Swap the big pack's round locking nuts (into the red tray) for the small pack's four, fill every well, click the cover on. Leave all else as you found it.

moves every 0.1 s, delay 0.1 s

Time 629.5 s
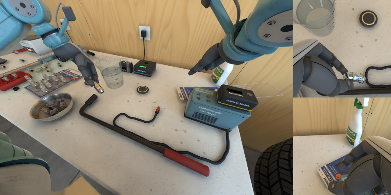C546 R543539325469586540586508550015t516525624i516568626m506543574e592515250 L443552325537572442501437422003t515465624i517440625m506455563e374533291 E530545

R549511520490516494500 L446499509511499510500e486504473
R548516520490515494500 L446500509510499511500
R547519520491515495500e492502507 L447501510509499511500
R546523518492515495500e490504509 L447501511509498511500e491491471
R544526518492514495500 L447501511510497512500e492482468
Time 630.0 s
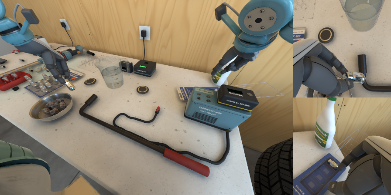C546 R569548334487595529597507523015t516525624i516568626m506543574e588516253 L413552330523587457513454412003t515465624i517440625m506455563e368533276 E530545

R541532517492513495500 L447501512510497513500e494482470
R538537516493512495500 L448502513509497513500
R531541514494510496500 L448503513508496513500
R524542511496508496500 L448504513508496514500
R514536507498505497500 L449505514508496515500t503484495
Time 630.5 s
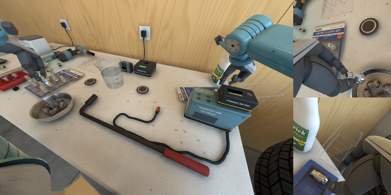C546 R589568342498598518600502502015t516525624i516568626m506543574e580526261 L384554338503596473528473408003t515465624i517440625m506455563e366527264 E530545

R507526504 L450506515508495515500
R503513502500501499500 L450507517507494514500e499502495
L450508519507494515500
L454511522506494515500
L459514523505493514500
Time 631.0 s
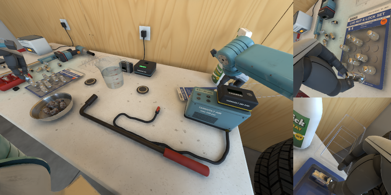C546 R591575343500599517600500500015t516525624i516568626m506543574e578530262 L356558347479596483542494409003t516465624i517440625m506455563e366527263 E530545

R500501500 L472514522504495511500
L485512518503497507500
L494507511502498504500
hold
hold
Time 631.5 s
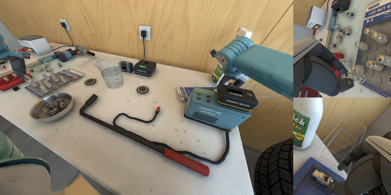C546 R591575343500599517600500500015t516525624i516568626m506543574e578530262 L347563355468594485548502412003t516465624i517440625m506455563e367527268 E530545

L501500500501501500500
hold
hold
L500505499499500501500
L499512499498500502500
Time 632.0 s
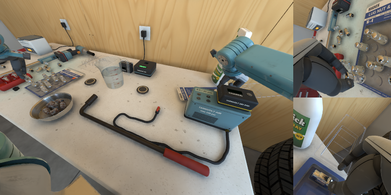C546 R591575343500599517600500500015t516525624i516568626m506543574e578530262 L347564355468594486547503412003t516465624i517440625m506455563e367527267 E530545

L499519499498500503500
L500524499
L500523499500500501500
L500519499e499506499
L500513500e500504502
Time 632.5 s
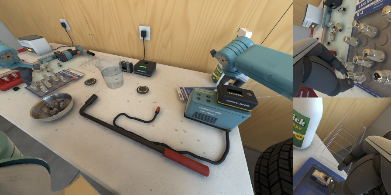C546 R591575343500599517600500500015t516525624i516568626m506543574e578530262 L346574354464592484547503412003t516465624i517440625m506455563e367527267 E530545

L500507501e500501501
L500503500
hold
hold
R500500500
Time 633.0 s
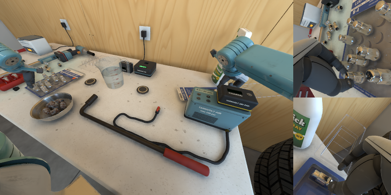C546 R591575343500599517600500500015t516525624i516568626m506543574e578530262 L346577354465592484547503412003t516465624i517440625m506455563e367528267 E530545

Lt502489496i501512496
L500500500t500496499i500504499
Lt500501500i500499500
L500501500t500501500
L500499500t500502500i500498500
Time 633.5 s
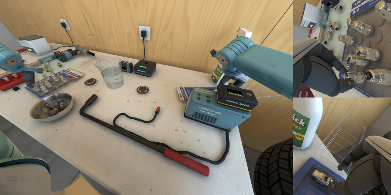C546 R591575343500599517600500500015t516525624i516568626m506543574e578530262 L346577354465592485547503412005t516467625i516438625m506455563e367528267 E530545

L500494500t500502500i500498500
L500487499t500504500i500496500
L501477493500500499500
L505469487501501498500t500503500i500498500m500501502
L518467481502503495500t499503500i499499500m500501506
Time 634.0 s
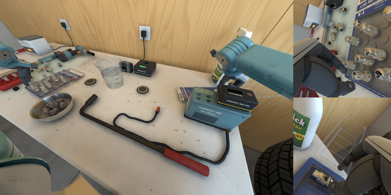C546 R591575343500599517600500500015t516525624i516568626m506543574e578530262 L347568351466593485546503411011t516471625i516434625m506455564e366526264 E530545

L531469479503505493500t499503500m500502507e498500477
L541474482504506491500m500501507e499503482
L548480487505506490500m500500502e499504488
L552485490504506489500m500500502e499504494
L553488492504506489500m500500502e499505500
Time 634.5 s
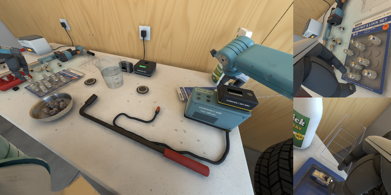C546 R591575343500599517600500500015t516525624i516568626m506543574e578530262 L370555343480598496537504407014t515474625i516433625m506457571e366527256 E530545

L554491494503506489500
L555492496503506488500m500500502
L555493497503506488500m500499502
L554494497503506489500
L555496498503507489500e501506519
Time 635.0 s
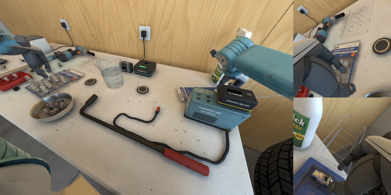C546 R591575343500599517600500500015t516525624i516568626m506543574e578530262 L400551341499600504527504404014t515474625i516433625m507457574e366529260 E530545

L555497499503507489500e502507523
L554497499502506489500e504505527
L554497499502506489500
L554498500502507489500
L554499501501507489500
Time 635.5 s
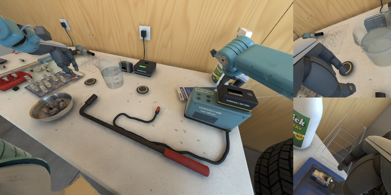C546 R590575342500599517600500500015t516525624i516568626m506543574e579530262 L427549341517598507517504402014t515474625i516433625m507456575e367531271 E530545

L555500502501506489500
L555500502501506489500
L554500502501506489500
L554501502501506489500
L554501503501506489500
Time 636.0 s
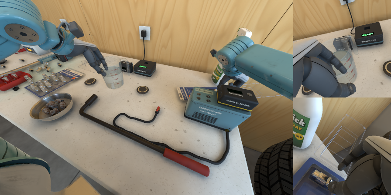C546 R590575342500599517600500500015t516525624i516568626m506543574e579530262 L460549342539592505506504400014t515474625i516433625m507456575e377533296 E530545

L554502504501506489500
L554503504501506489500
L554504504500506489500e531508531
L555504505500506489500e533508529
L554503505500506489500e533510526
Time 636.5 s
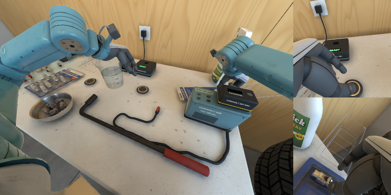C546 R590575342500599517600500500015t516525624i516568626m506543574e579530262 L487550343555584501496504400014t515474625i516433625m507456575e390537311 E530545

L554505506500506489500e535513523
L554505507500506489500e537514521
L554507507499506490500e537515518
L554507508499505490500e538516515
L554508508499505490500e538517512
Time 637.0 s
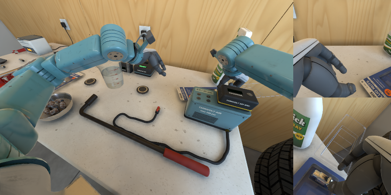C546 R591575343500599517600500500015t516525624i516568626m506543574e578530262 L521553347571570492485504401014t515474625i516433625m507456575e414546325 E530545

L553509509499505490500e539518510
L553510511499505490500e539518507
L553511511499505490500e540517504
L553512512499505490500e540516501
L552514513499505490500
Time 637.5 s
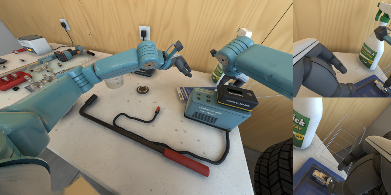C546 R590575343500599517600500500015t516525624i516568626m506543574e579530262 L550557352581556482475504403014t515474625i516433625m507456575e436554328 E530545

L551517515498505491500
L549518517498504492500
L546522520499503493500
L543526521499503494500
L536527515499501496500
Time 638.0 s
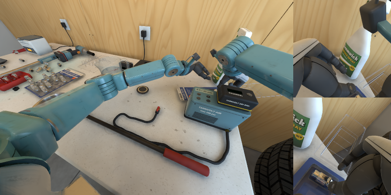C546 R590575343500599517600500500015t516525624i516568626m506543574e578530262 L577568359585544472467504406014t515474625i516433625m507456575e460559325 E530545

L529524507500500497500e533501489
L521519499e524502490
L515512495e515503492
L508506496
hold
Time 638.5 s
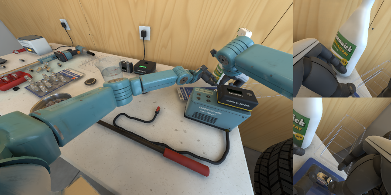C546 R590575343500599517600500500015t516525624i516568626m506543574e578530262 L588576359586542472467505406014t515474625i516433625m507456575e472560320 E530545

hold
hold
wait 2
R499505501 L503505498
R498510501 L507511496
R498515502 L507513497
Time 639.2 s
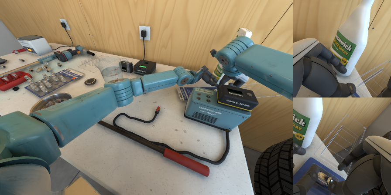C546 R590576343500599517600500500015t516525624i516568626m506543574e578530262 L588577359586542472467505406014t515474625i516433625m507456575e472560320 E530545

R499516502t500503500i500497500 L503511499
R499513502t500505500i500495500 L501508500
R500509501i500495500 L501506500
Rt500505500i500494500 L500505499
Rt499504500i500494500 Lt498501500
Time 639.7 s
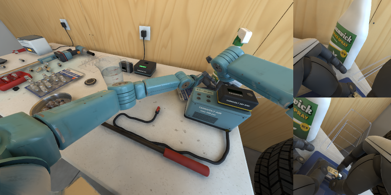C546 R590583344500599517600500500009t516530624i516564626m506543574e577534263 L590582358586542472467505406013t517472624i516433625m507456575e475562318 E530545

R500500500t499500500i500498500 Lt496502500
Rt500506498i501493498 L500502501t495503500
Rt501513496i502487495m500500497
Rt502517494i503483493 Lt494504500
Rm500500497
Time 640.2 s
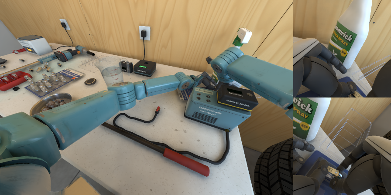C546 R590583343500599517600500500006t515531624i516561625m506543572e577534263 L590582358586542472467505406013t518472624i516433625m507456575e475562318 E530545

Rt501517494i502483494m500500497 Lt493504500
R500500501t501517495m500500497
R500499501m500500497 L499501500t493504501
R500496500 L498496501t493504501
R500491500i503483494m500500497 L494490501500500501500t493504501
R498480500e499486498 L485482499498500503500
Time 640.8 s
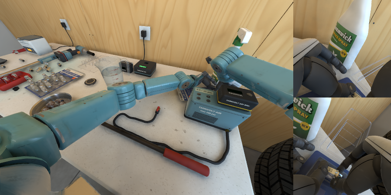C546 R590582343500599517600500500006t514531624i515561625m506543568e577534263 L589581358586542472467505406015t513474625i516433625m507456575e473561319 E530545

R494469498501499501500t503512497i502489497m500500497 L475477496496501505500t498503500i499498500
R487460495503496501500t503511497i502490497m500500497 L464478491493502507500t502502500
R480456492504494502500t502509498i501492498m500501498 L456484486490503510500t505500500i500498500e457486517
R471458489505491503500t501510497i501490497 L451488484488504512500t505498500e456482515
R463463487507489504500t501512496i501488496m500501499 L449489483487504513500
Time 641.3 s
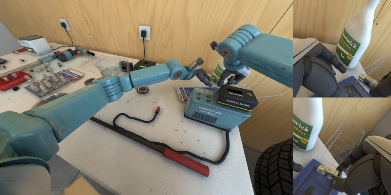C546 R584566342498598521600501505006t516531624i516562626m507544563e580525260 L574572354581548466466492406019t512477625i515431625m507456575e458558325 E530545

R459469485508487504500t501514496i502486496 L448491483486504514500
R456474484508486505500t502515495i503484494 L448490483486505514500
R453478482508486505500t502517495i503483494e510490490 L448490483487505514500
R451482482509486505500e507493493 L449490483487505513500
R450486482509485505500e505496495 L449491483487505513500
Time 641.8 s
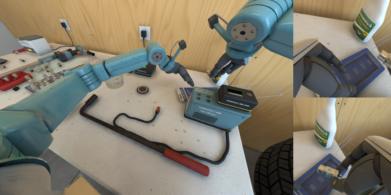C546 R559548333483592534595506531006t515532624i516561625m507545563e589517253 L543567344564556448466459415017t515476625i515431625m507456575e434549329 E530545

R449489483509484506500e503498497 L448490483487504514500
R448492482509484506500 L448490483487504514500
R448497482509484505500 L449490483486505513500
R449502482509484505500 L449491484486505513500
R449506482510484506500 L449491483487504513500
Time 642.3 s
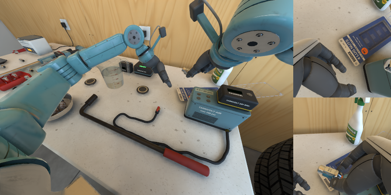C546 R531543324464583542581506558006t515532624i516561625m507545563e589518253 L515562334547554431474433430017t515476625i515431625m507456575e419543327 E530545

R451513483509485506500e495513507 L451491484487504513500e478489493
R455520485508486505500e493515509 L455492485488504512500
R462529487507488504500e494520509 L466494489491504509500
R471534490506491503500 L478496493494503506500
R482529494504494502500 L489497497
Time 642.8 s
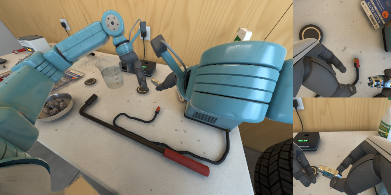C546 R506553315446573543564501577006t515532624i516561625m507545563e586527258 L492558326533548419485418445017t515476625i515431625m507456575e410539324 E530545

R490521496 L496499499498501501500
R496512498500499501500 L500500500499500501500
hold
hold
hold
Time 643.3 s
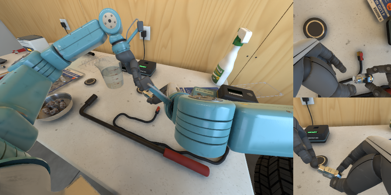C546 R502561314443571543561501579006t515532624i516561625m507545563e585532259 L490557326531547417487416447017t515476625i515431625m507456575e410539324 E530545

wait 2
L502501497500501500500
L504503493500502501500
L506504490
L508505490500501501500t500495499i500503500
L507504492t500493499i500505500
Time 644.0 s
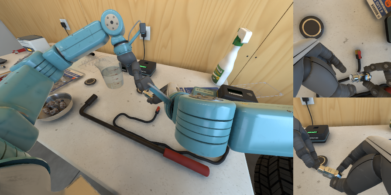C546 R502561314443571543561501579006t515532624i516561625m507545563e585532259 L492558323529547417487416448017t515476625i515431625m507456575e410540324 E530545

L504503494
L502502497t500496500i500505500
Lt500497500i500505500
Lt500497500i500505500
Lt500497500i500505500
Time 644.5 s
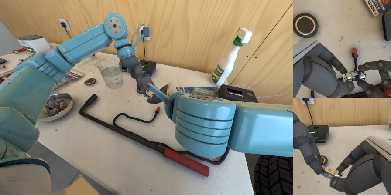C546 R502561314444571543561501579006t515532624i516561625m507545563e585532259 L494560321529547417487416448006t515468624i516438626m507456575e412540325 E530545

Lt500499500i500503499
Lt500494498i501507497m500500498
Lt501490497i502511496m500500497
Lt501488496i502511496m500500497
Rt502513496i502488496 L500499500t501488496i502512496m500500497
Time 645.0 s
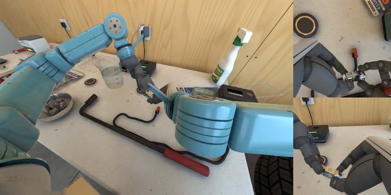C546 R502561314443571543561501579006t515532624i516561625m507545563e585532259 L494560321529547417487416448004t515467624i516441625m507456573e412540325 E530545

R500499500t501504499i501496499 L500498500t501488496m500500497
R500497500t500499500i500501500 L500497500t501488496m500500497
Ri500501500 Li502513496m500500497
R501498500t500498500i500501500 L499499500t501488496m500500497
R504495497t500498500i500502500 L497499502t501487496i502514495m500500497
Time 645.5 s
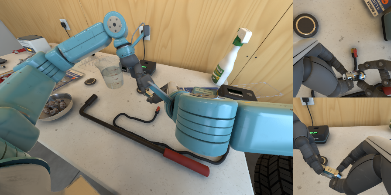C546 R502560314443571543561501579009t516530625i516563626m507545563e585532259 L494559321529547417487416448003t516466624i516441625m507456569e412540325 E530545

R508491494t500494500i500506500m500500502 L494498504
R510488493t499493500i499507500 L493497505m500500497
R509488493t499495500m500498507e510489492 L494497506t501486496i503515495m500500497
R506493496m500498508e506492495 L496498504t501485495i503515494
Rm500499507 Lm500499498
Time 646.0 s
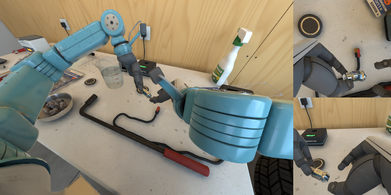C546 R506556311443570543561501579019t515523625i515570626m507544566e589529256 L491558323529547417487416448003t516466624i516441625m507456564e410540324 E530545

Rm500501505 Li502516494
Rm500500502 L500500500
Rm500501502
R499496499e499509500 L500496500e500498499
R499489499501500499500e496516500 L499489499501500500500e502495498
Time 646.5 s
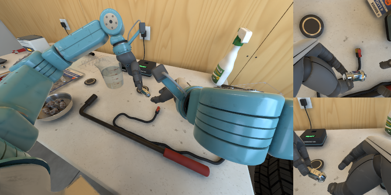C546 R507555311444571543561501579019t515523625i515571626m507543574e589529255 L491557323529547417487416448003t515466624i516441625m507455562e410539324 E530545

R499483498e494514497 L499482498e503491496
R499478499e493509494 L500478499e505486495
R500474500e491504493 L500474500500500499500e506482495
R500473500e491500493 L500473499e506482495
R500477500e492496492 L500476499e505482495
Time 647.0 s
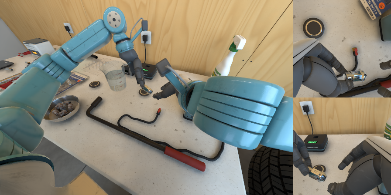C546 R509554315444571543561499580020t515523625i515571626m507544574e588542258 L493556327529548417486416447003t515466624i516441625m507455562e415543327 E530545

R500478500e492494492 L500477500e505481495
R500479499e493493491 L500479500e504481495
R500480500e493492491 L500480500e504481494
R500478501e492491491 L500479500e504480494
R500479500e492491491 L500479500e505479494
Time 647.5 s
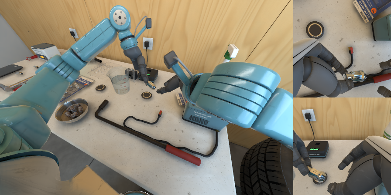C546 R513554321444571543561500580020t515523625i515571626m507544574e586551259 L497556333529548417486416447003t515466624i516441625m507455562e421544329 E530545

R500479500e492491491 L501479500e505480494
R500478500e490491492 L501478500e506480495
R500479501e490492492 L500479500e505480495
R500480501e488494492 L500480501e506481495
R500483501e487497491 L501482501e506483494
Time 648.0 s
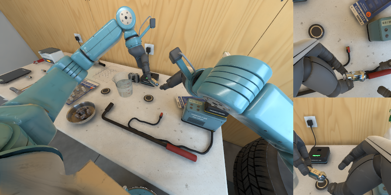C546 R516554327444571543561499579020t515523625i515571626m507544574e585558261 L500557338529548417486416447003t515466624i516441625m507455562e426546332 E530545

R501487501e487499490 L500487501500500501500e505485494
R501493501e487506493 L500494501e505493496
R501499501499500501500e490510497
hold
R500499500500500500500
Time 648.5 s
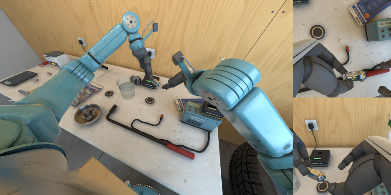C546 R518558331443571542561501580020t515523625i515571626m507544574e580569260 L502561343529548417487416447003t515466624i516441625m507455562e431550333 E530545

hold
hold
B500501500
B500504500
B499510501
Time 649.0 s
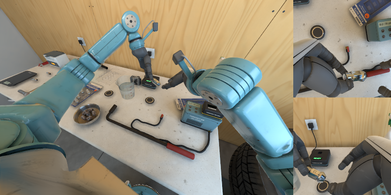C546 R518557330443571543561501580020t515523625i515571626m507544574e580568261 L502560342529548417487416447003t515466624i516441625m507455562e431549333 E530545

B499516501
B499521501
B499526502
B498531503
B498536503
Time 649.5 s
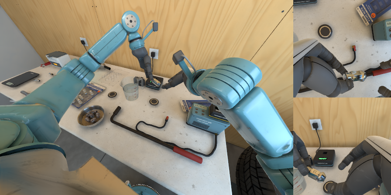C546 R518557330443571543560501580020t515523625i515571626m507544574e578568262 L502560342528548417487416447003t515466624i516441625m507455562e429549334 E530545

B498540503
B498544503
B498549503
L500500500 B497553503
B497556504
